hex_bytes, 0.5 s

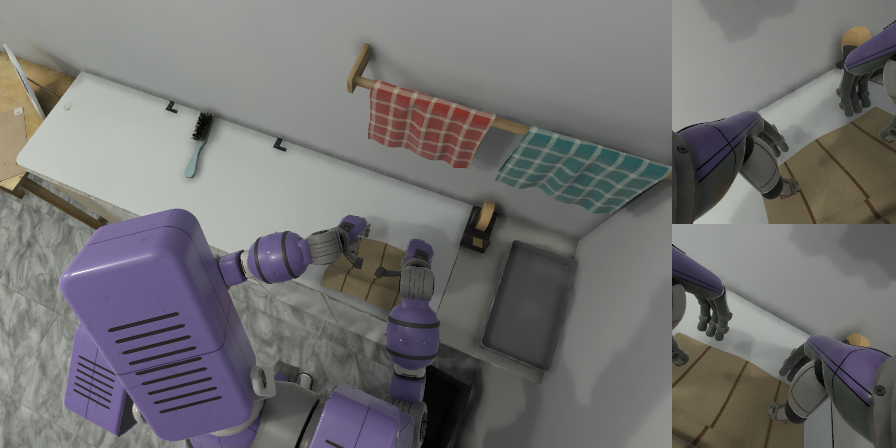R 98 1122 322, -14 99 3, 40 2 92, 43, tips 15 18 124, 21 75 125, 4 75 125, -12 76 122. L -28 1122 378, 11 99 -8, -40 -3 -91, 43, tips 15 -18 124, 21 -76 125, 4 -76 125, -13 -76 122. Base. Camera 1965, -8 93 36, 100 8 0

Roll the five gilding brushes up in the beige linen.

7FB8278257D27F67F48E78008008008008008008008008008008008007F57E082A8478068098DB800800800800800800800800800800800800800800800
